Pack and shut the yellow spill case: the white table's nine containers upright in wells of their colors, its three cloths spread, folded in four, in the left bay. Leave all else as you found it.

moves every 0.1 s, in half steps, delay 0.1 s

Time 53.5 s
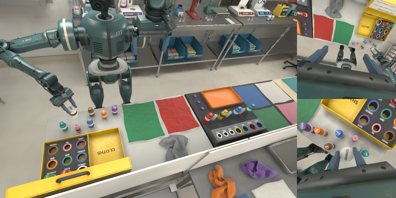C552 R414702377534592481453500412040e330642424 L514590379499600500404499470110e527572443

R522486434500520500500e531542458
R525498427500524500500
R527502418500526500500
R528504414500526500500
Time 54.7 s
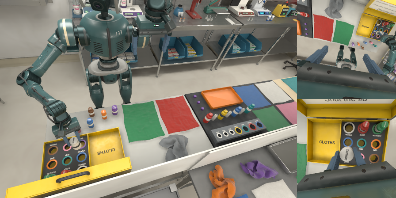C552 R432701325520593468415501447040e364663395 L514590379499600500404500470110e527572443

R528504414497526500500
R526504417499524502500
R521506432500522500500
R517514446498520499500
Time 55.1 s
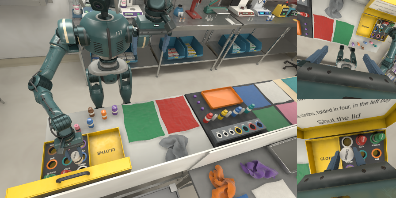C552 R438702307514593465407500464040e382662386 L514590379499600500404500470110e527572443

R512540461497514500500
R509562471
R503560484
R500544494
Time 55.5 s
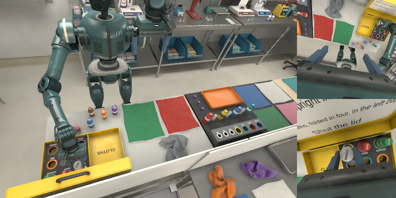C552 R440712300511592464404500472040e395661384 L514590379499600500404499470110e527572443

R497522500
R499508502
hold
hold
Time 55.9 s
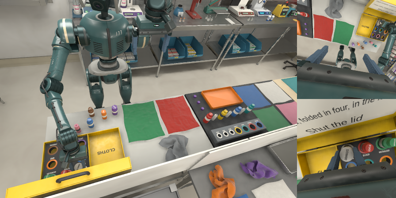C552 R440716299511592463404500472040e396663385 L514590379499600500404499470110e527572443

hold
R501498498
R503498497
R503500497
R501504498
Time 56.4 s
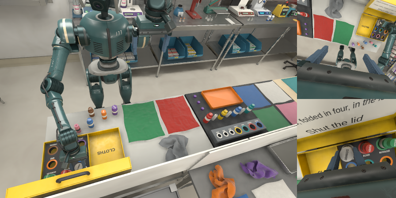C552 R440716299511592463404500472040e397663385 L514590379499600501404499470110e527572443

R500506500
R500510500
R500512500
R502510501
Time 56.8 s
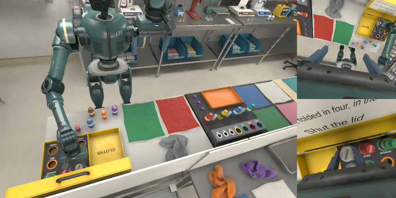C552 R440718299511592463404500472040e398663385 L514590379499600501404499470110e527572443

R502510501
R500510500
R500510500
R500510500
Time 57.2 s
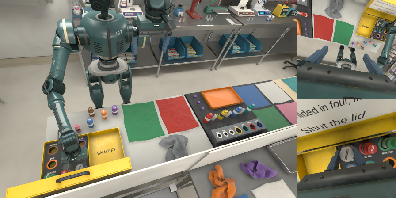C552 R441720299511592463404500472040e399664385 L514590379499600501404499470110e527572443

R500510500
R500510500
R500510500
R499508502
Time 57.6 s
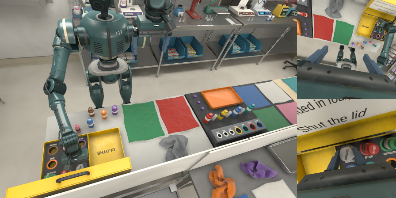C552 R441723299511592463404500472040e400664385 L514590379499600501404499470110e527572443

R499506502
R499508502
R500500500500500500500
hold
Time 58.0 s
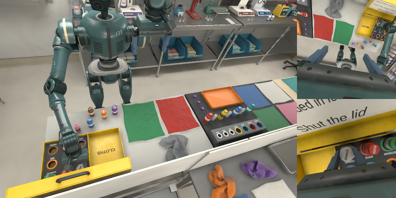C552 R441723299511592462404500472040e400665385 L514590379499600500404499470110e527572443

hold
hold
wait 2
R500500500502500501516
hold
